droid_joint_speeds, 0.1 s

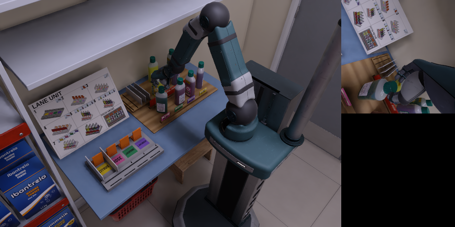R joints 94 27 128 -14 -24, 21 -492 1055, -25 -6 -97, 25 -97 0, 40, tips 16 19 124, 21 73 125, 4 75 125. Torso joints 796. Base. Camera 753 349 2022, -48 -50 -72, -73 69 1

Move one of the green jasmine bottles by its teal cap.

[0.00, 0.15, -0.03, -0.12, 0.00, 0.66, 0.000, 0.000, 0.000, 0.000, -0.017, 0.000, 0.000, -0.016, 0.000, 0.001, 0.000, 0.000, 0.00]
